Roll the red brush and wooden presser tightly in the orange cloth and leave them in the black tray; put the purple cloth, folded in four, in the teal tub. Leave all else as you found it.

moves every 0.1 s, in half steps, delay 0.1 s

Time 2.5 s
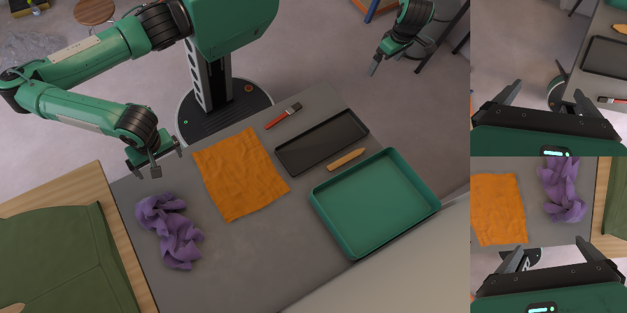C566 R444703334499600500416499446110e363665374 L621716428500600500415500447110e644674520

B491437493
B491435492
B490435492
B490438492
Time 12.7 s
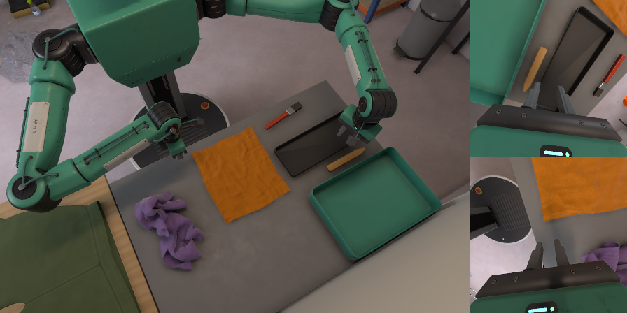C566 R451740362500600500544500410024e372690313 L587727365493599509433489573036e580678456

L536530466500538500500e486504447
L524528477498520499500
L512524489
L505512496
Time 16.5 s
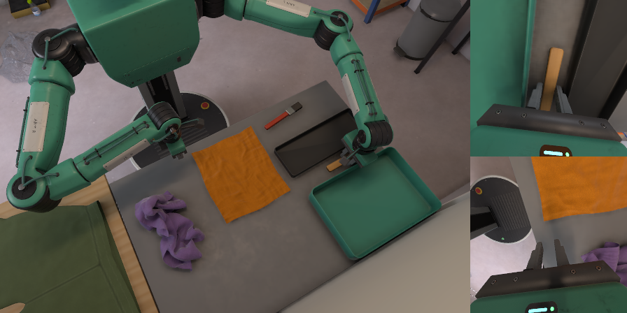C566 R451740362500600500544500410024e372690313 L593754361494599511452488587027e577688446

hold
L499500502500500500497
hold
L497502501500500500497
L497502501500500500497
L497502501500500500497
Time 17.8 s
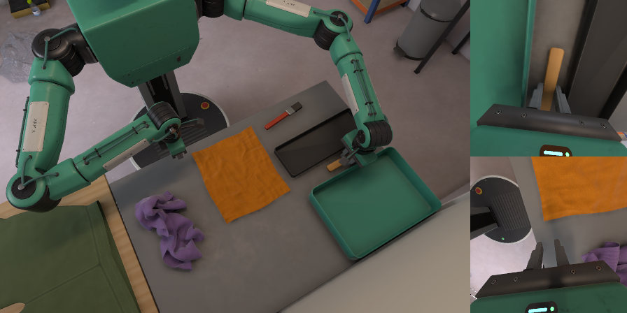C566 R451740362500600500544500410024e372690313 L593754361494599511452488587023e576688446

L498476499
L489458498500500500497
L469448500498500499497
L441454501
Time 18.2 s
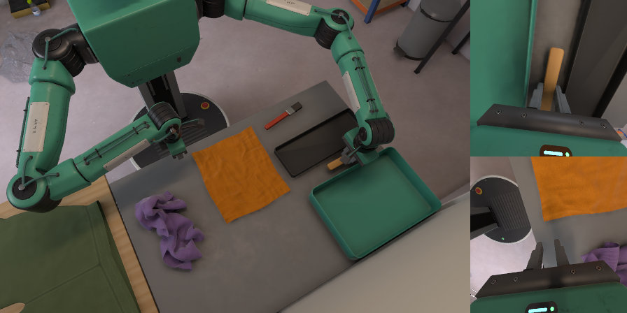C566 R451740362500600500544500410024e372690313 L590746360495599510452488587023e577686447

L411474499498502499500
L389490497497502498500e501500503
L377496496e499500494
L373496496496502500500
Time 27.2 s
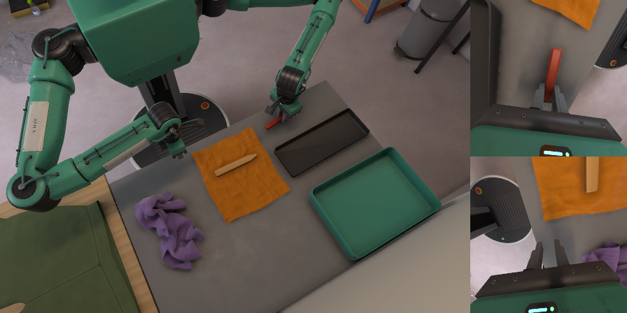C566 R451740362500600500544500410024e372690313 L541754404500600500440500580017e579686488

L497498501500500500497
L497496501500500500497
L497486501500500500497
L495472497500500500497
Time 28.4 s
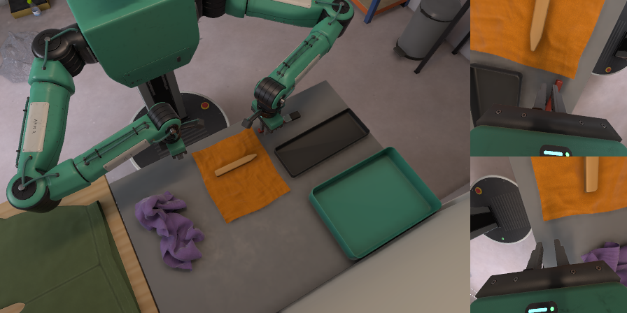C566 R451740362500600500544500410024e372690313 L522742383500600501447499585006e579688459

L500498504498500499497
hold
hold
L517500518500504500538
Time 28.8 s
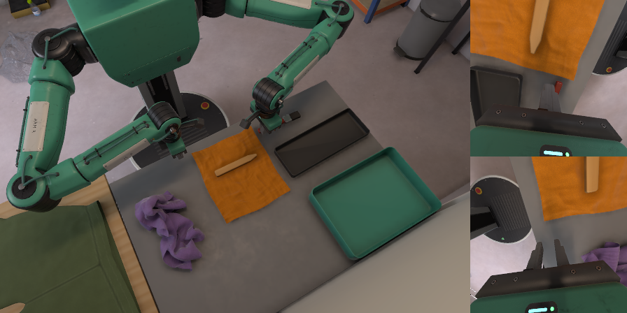C566 R451740363500600500544500410024e372690313 L522742383500600500447500585000e579688457

L539502539500510500500
L558506555500512500500
L562512560500514500500
L547516546500512500500
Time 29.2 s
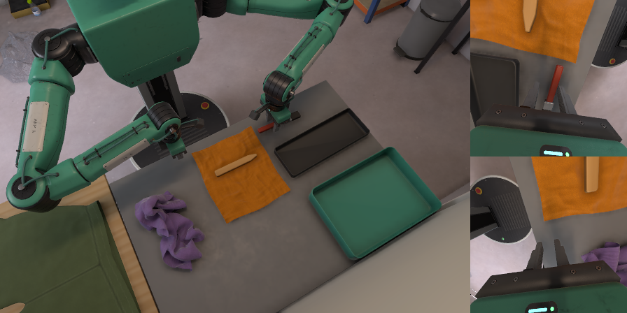C566 R451740363500600500544500410024e372690313 L532744392500600500453500589038e580687469

L528518527500506500500
L511510512
L502502504
hold
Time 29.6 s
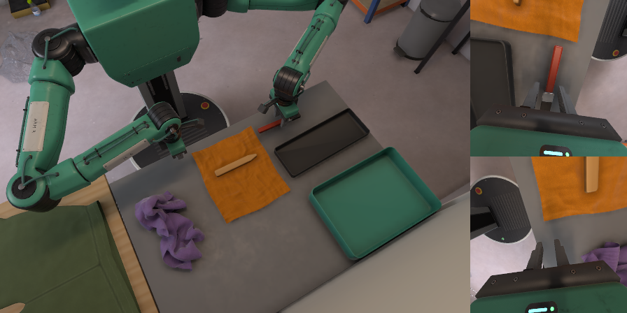C566 R451740362500600500544500410024e372690313 L538747397500600500457500590038e580686481

L497498501
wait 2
L494504501
L493514503
L492522505500502500500
L493526503
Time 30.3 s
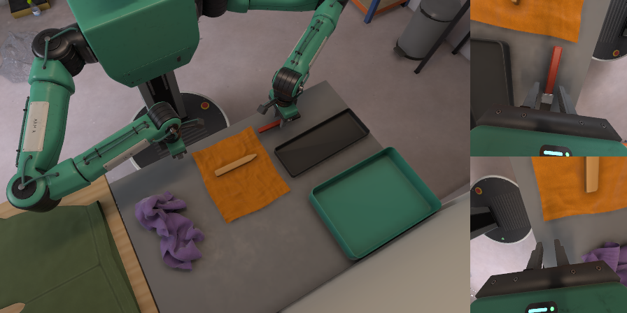C566 R451740362500600500544500410024e372690313 L537748398500600500457500590038e580687480

L494522501
L497514501
hold
hold
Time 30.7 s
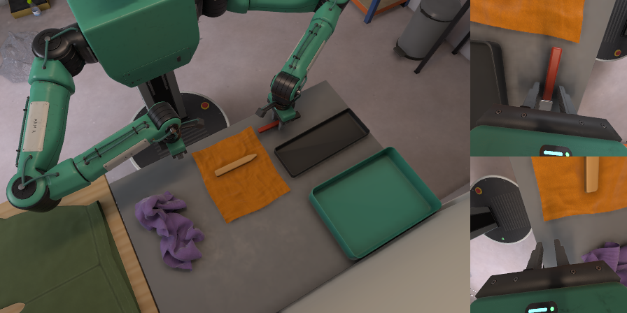C566 R451740362500600500544500410024e372690313 L537754398500600500458500591038e580689480

hold
L497498501500500500497
L497498501500500500497
L497498501500500500497
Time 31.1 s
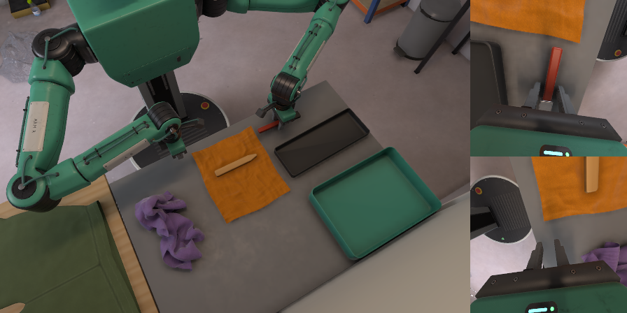C566 R451740362500600500544500410024e372690313 L537754398500600500458500591035e580689480

hold
L499498502500500500497
hold
L497498501501500498497
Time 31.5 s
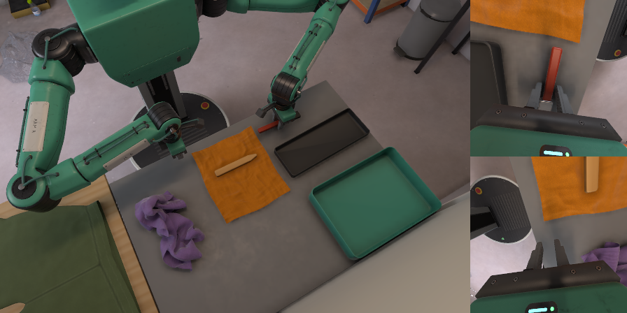C566 R451740362500600500544500410024e372690313 L537754398500600500458500591029e580689480

hold
L497498501500500500497
L499498502
L499498502498500499497
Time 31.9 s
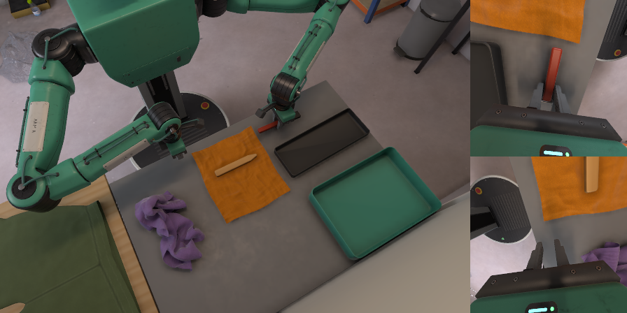C566 R451740362500600500544500410024e372690313 L536754398500600501458499591023e580689480

hold
L497498501500500500497
hold
L498498499500500500497
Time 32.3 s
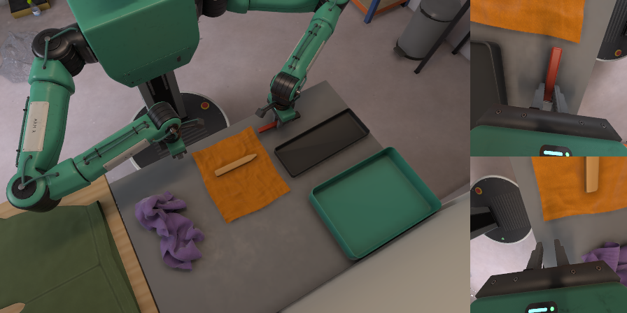C566 R451740362500600500544500410024e372690313 L536754398500600500458500591018e580689480

hold
L499498502500500500497
L499498502500500500497
L497498501500500500497
L497498501500500500497
L499498502500500500497
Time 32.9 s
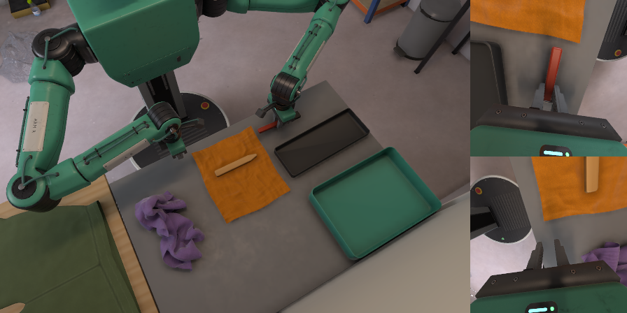C566 R451740362500600500544500410024e372690313 L537754398500600500458500591017e580689480

L497490501500500500497
L497476498500500500497
L489460488500500500497
L475448475500500500497e504484460
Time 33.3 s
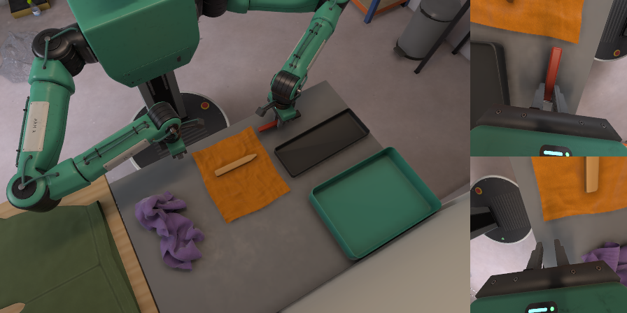C566 R451740363500600500544500410024e372690313 L536750397500600500458500591017e580688480

L457454456500498500497
L435470434500498500497
L422484418
L417492410498498499500
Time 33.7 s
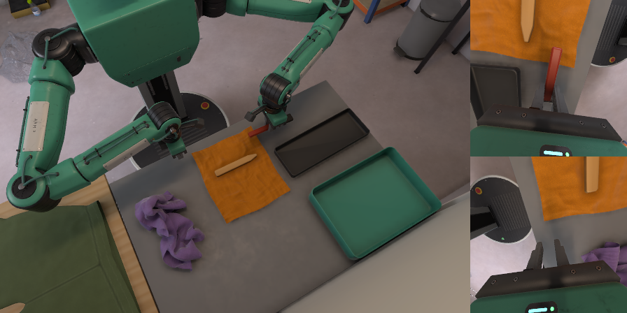C566 R451740362500600500544500410024e372690313 L525742385500600500457499590017e580687465

L416494412498498499500
L415494414500498500497e456506374
L422502421500498500497
L435514434498498499497
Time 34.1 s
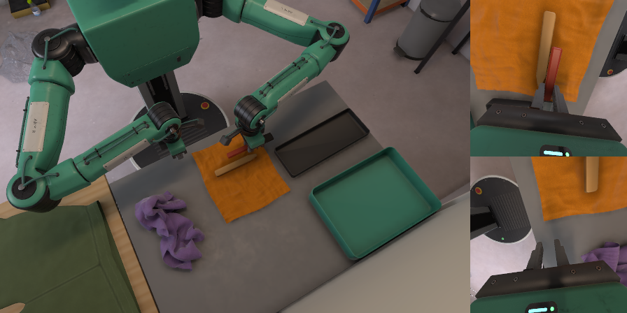C566 R451740362500600500544500410024e372690313 L507741366500600501456499590017e573690436

L455524455498500499497
L477532476497500501497
L492530490499500502497
L497520498500500500497
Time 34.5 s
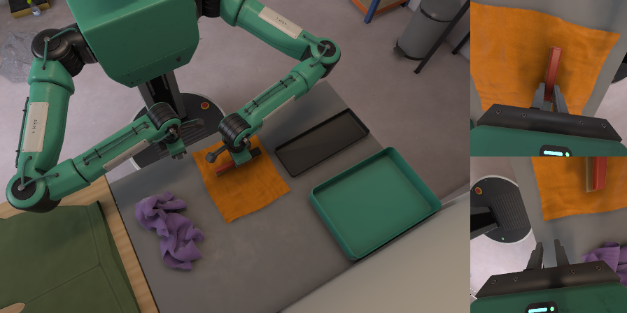C566 R451740362500600500544500410024e372690313 L498748357500600501455499589017e565694422

L497508501498500499497
L499502502498500499497
L501498503500500500497
L501498503499500502497
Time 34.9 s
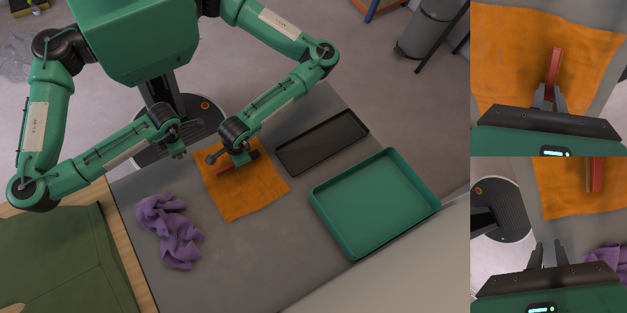C566 R451740362500600500544500410024e372690313 L498750356501600500455500589017e564695422

L499498502499500502497
L499498502500500500497
L499498502501500498497
L499498502500500500517
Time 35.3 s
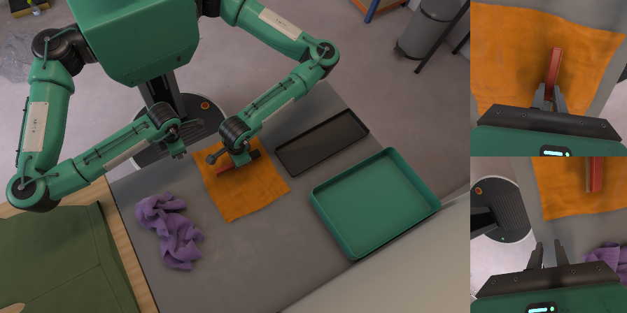C566 R451740362500600500544500410024e372690313 L498750357500600500455500589017e565695422

hold
L499498502500500500500
hold
hold
hold
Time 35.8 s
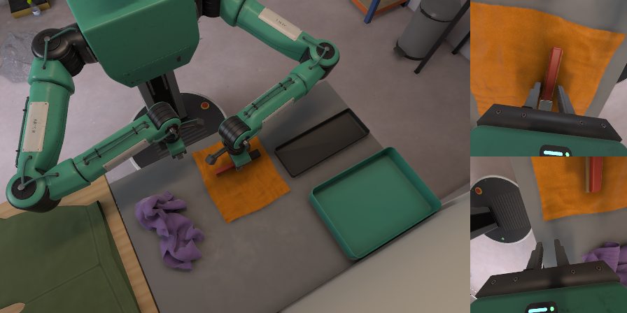C566 R451740362500600500544500410024e372690313 L498750357500600500455500589034e565695422

hold
hold
L501500503
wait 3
R501500503 L500488504
R507500504 L501476513500500500497
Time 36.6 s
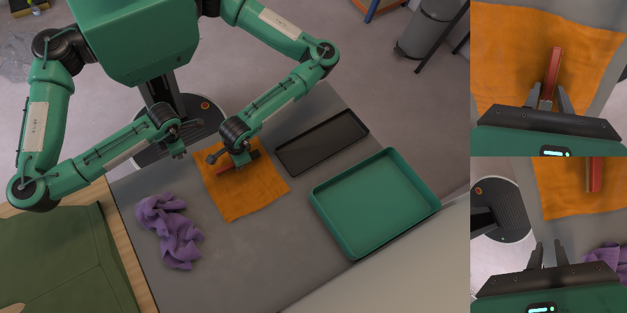C566 R451740362500600500544500410024e372690313 L498750357500600500455500589034e565695422

R525506509 L505474536
R548514514 L510480563500500500497
R570520520 L516494588
R579526524 L518508603500500500496e535496576
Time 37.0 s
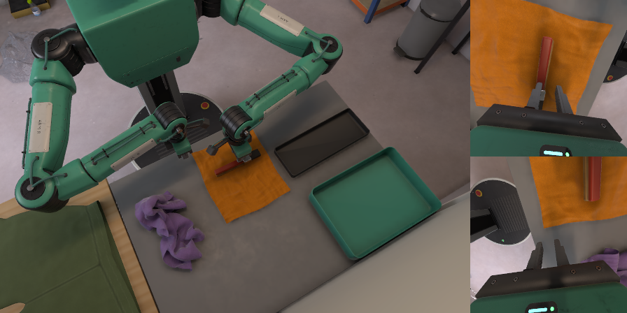C566 R459743364500600500544500410024e384692315 L500745367500600500455500589028e570693432

R568532524 L513520596
R546536521 L506526573
R519536514 L500532542
R504534509 L496532521
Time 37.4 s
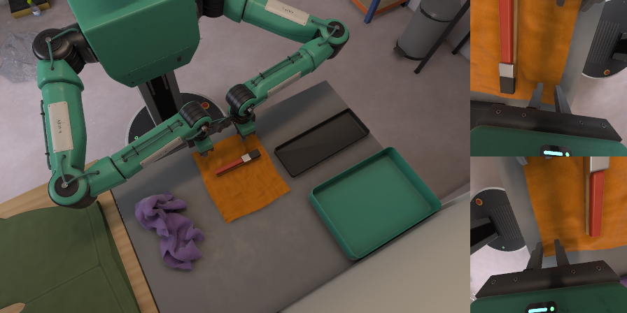C566 R472749369500600500544500410024e394696317 L503749384500600499455501589024e575694443

R498522503 L495522508
R496512502 L497512501
hold
hold
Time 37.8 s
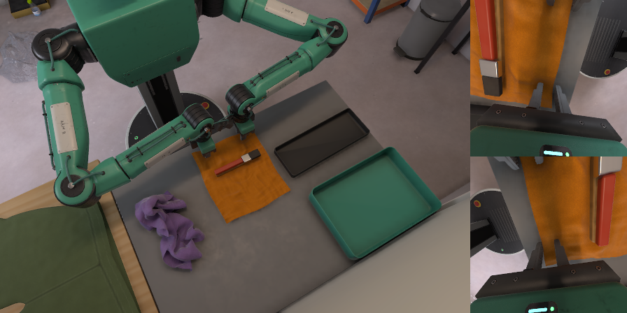C566 R473753370501600499544499410023e395699318 L502754387500600499455501589024e575696446

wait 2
R496508502 L500504500
R496504502500500500495 L499504502502500501495
hold
R497504501500500500495 L499502502503500499495
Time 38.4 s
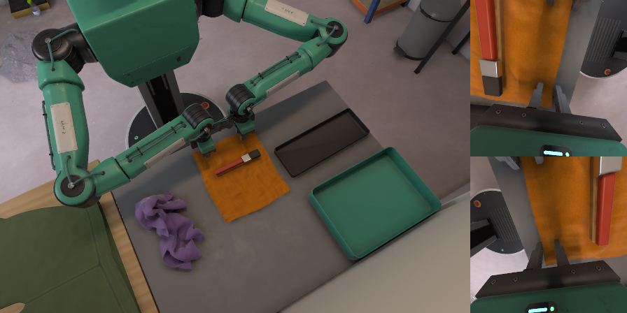C566 R473753370501600500544499410019e395699318 L502754387500600499455501589019e575696446

R497502501
R497502501500500500496 L497502501500500500496
L497504501
R497502501500500500497 L499504502502500501497
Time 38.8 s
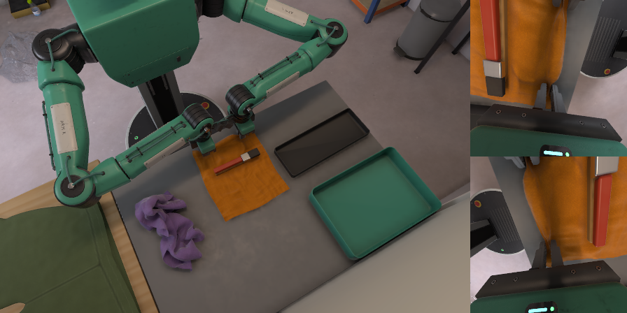C566 R473753370501600500544500410010e395699318 L503754387500600500455501589010e575696445

R497504501
R497504501500500500497 L499502502500500500497
hold
L497504501
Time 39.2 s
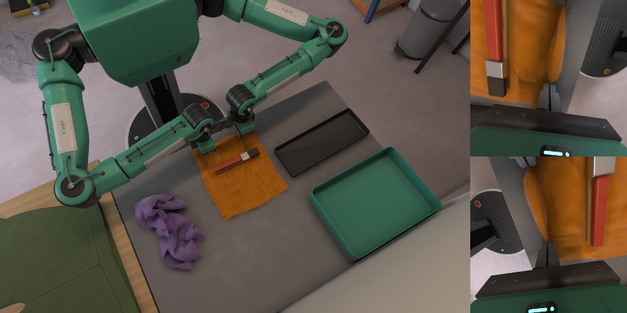C566 R473753370501600500544499410001e395699318 L502754387500600499455501589002e575696446

R497502501
hold
R497502501500500500505 L499504502502500501505
hold
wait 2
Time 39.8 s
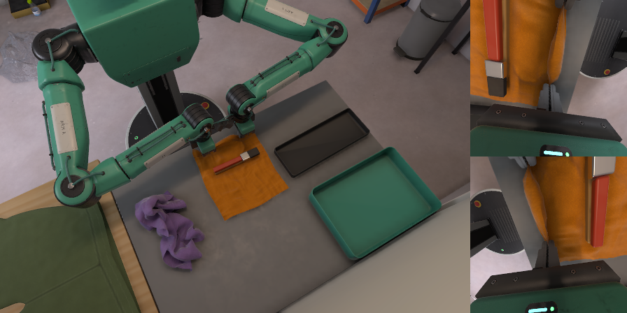C566 R473753370501600500544499410001e395699318 L502754387500600500455500589002e575696446

hold
R499492497 L500494496
R503480492501500503500 L502480489503500499500
R509462482504500505500 L506462480506500501500
R514448471510500506500 L509448470510500504500
R518448460518500509500 L516448460518500509500
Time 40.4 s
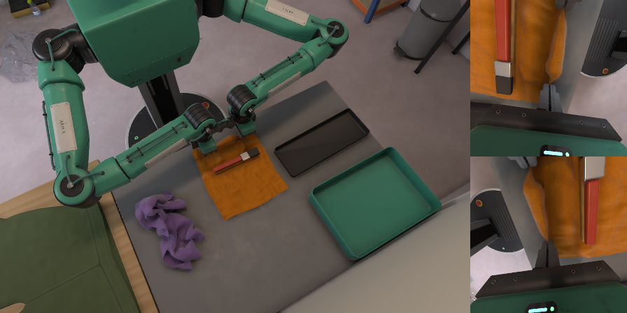C566 R474747367498600502544503410001e396695317 L504748383499600503455497589002e574693442

R523456453526500511500 L522454450525500513500
R528470444531500515500 L526468443530500516500
R528486440533500516500 L528486440533500516500
R527506442534500517500 L529506443534500517500
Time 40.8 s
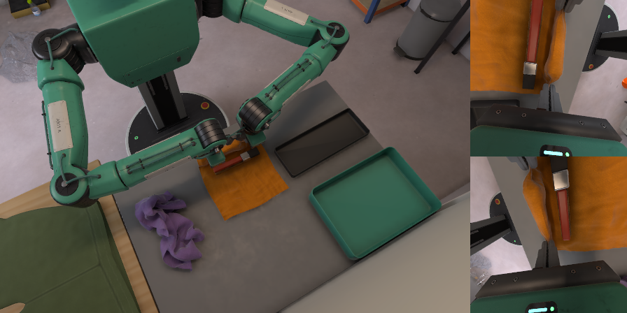C566 R480739355488597523543526414001e398694318 L509740372488597523457474586002e571691432

R523522448534500517500 L526522448534500517500e469500440
R516534463531500515500 L519532462529498514500e472490447
R509536478523500512500e534512514 L512534477524498510500e474492455
R505528489514500508500e525498509 L505528489516500508500e480498468
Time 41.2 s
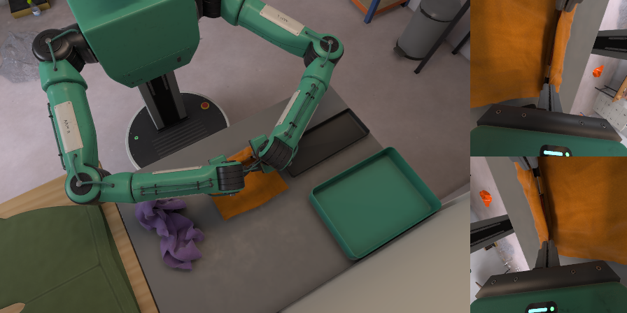C566 R485745345477585547538552424001e405698321 L515745361477586546461448576002e565690420

R501516494508500505500e516496505 L501518494508500505500e487498480
R498508499e510500504
R499502502e505502503 L499500502
Re503500502
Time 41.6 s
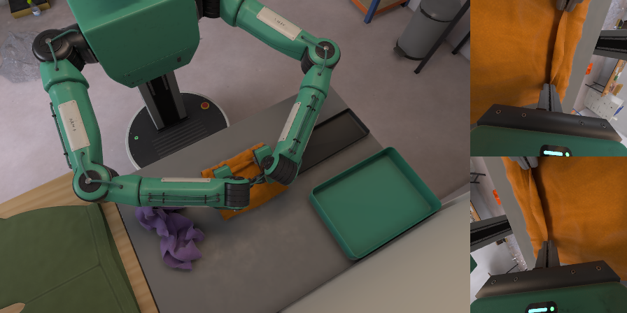C566 R486748344474582551536558427001e407698321 L515749360474582552463442573002e563689418

hold
R497498501500500500520 L499500502501500498520
hold
L497498501500500500500
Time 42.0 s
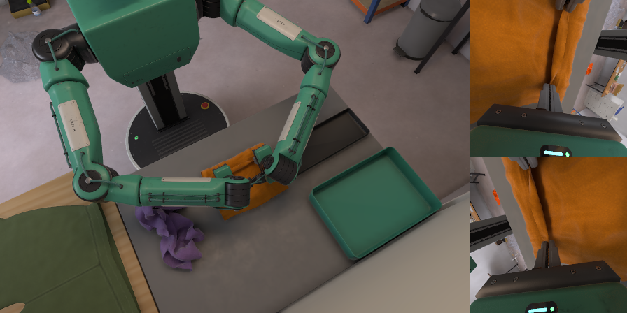C566 R486748344474582551536558427021e407697321 L515749360475582552463442573017e563689418

R499498502
hold
hold
hold
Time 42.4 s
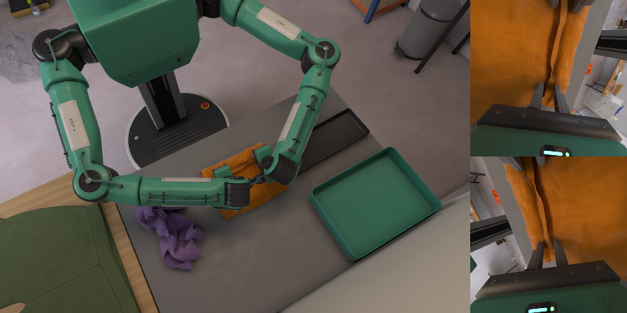C566 R486748344474582551536558427021e407697321 L515749360474582552463442573022e563689418

hold
R503488492 L503488492
R507478481498500499503 L509478482498500499503
R515476465488500493500 L518476464487500494500
